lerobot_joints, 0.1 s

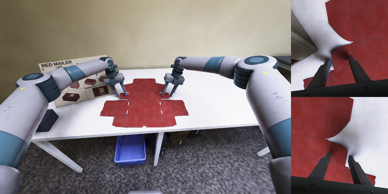R joints 97 25 -115 63 117 -67 31, 763 -181 26, 0 22 -98, -2 -98 -22, 55. L joints 87 25 -92 60 100 -78 33, 769 167 26, 0 -22 -97, -1 -97 22, 55. Torso joints 541. Base. Head -1 41. Camera 141 -2 545, 75 -2 -66, -2 -100 0
{"right_j1.pos": 97.5, "right_j2.pos": 25.2, "right_j3.pos": -114.7, "right_j4.pos": 63.0, "right_j5.pos": 117.4, "right_j6.pos": -67.0, "right_j7.pos": 31.2, "right_grip.pos": 43, "left_j1.pos": 87.5, "left_j2.pos": 25.1, "left_j3.pos": -92.4, "left_j4.pos": 60.4, "left_j5.pos": 100.4, "left_j6.pos": -78.3, "left_j7.pos": 33.1, "left_grip.pos": 43, "t1.pos": 541.2, "forward.pos": 0.0, "left.pos": 0.0, "turn_left.pos": 0.0, "pan.pos": -1.3, "tilt.pos": 40.7}

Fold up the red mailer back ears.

{"right_j1.pos": 97.4, "right_j2.pos": 25.1, "right_j3.pos": -114.7, "right_j4.pos": 63.0, "right_j5.pos": 117.3, "right_j6.pos": -66.8, "right_j7.pos": 31.5, "right_grip.pos": 43, "left_j1.pos": 87.4, "left_j2.pos": 24.9, "left_j3.pos": -92.5, "left_j4.pos": 60.3, "left_j5.pos": 100.3, "left_j6.pos": -78.2, "left_j7.pos": 33.3, "left_grip.pos": 43, "t1.pos": 541.1, "forward.pos": 0.0, "left.pos": 0.1, "turn_left.pos": 0.0, "pan.pos": -1.3, "tilt.pos": 40.7}
